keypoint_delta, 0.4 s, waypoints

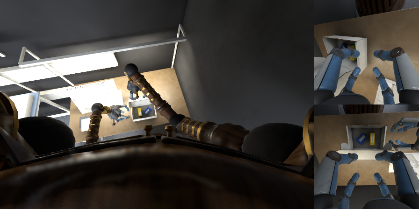R -146 841 421, 2 100 -4, -82 4 57, 78, tips 0 -49 179, 48 0 179, 0 49 179, -48 0 179. L -294 1030 301, 47 88 10, -48 35 -80, 65, tips 0 42 179, 43 0 179, 0 -43 179, -42 0 179. Base. Head 2 69. Camera 1130, 0 93 36, 100 0 0

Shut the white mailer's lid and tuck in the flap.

R504500498501500498494498503t500500500i500500500m500500500r500500500 L512535514514494503507493496t500499500i500500500m500500500r500500500 B500500500 E499500
